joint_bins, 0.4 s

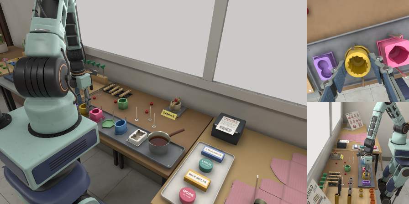R joints -37 40 7 121 -14 20 55, 330 273 50, 0 -1 -100, 0 -100 1, 52. Torso joints 421. Base. Camera -229 -519 634, 72 47 -52, 56 -83 3

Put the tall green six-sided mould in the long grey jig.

127 128 128 128 128 128 128 120 128 128 128 128
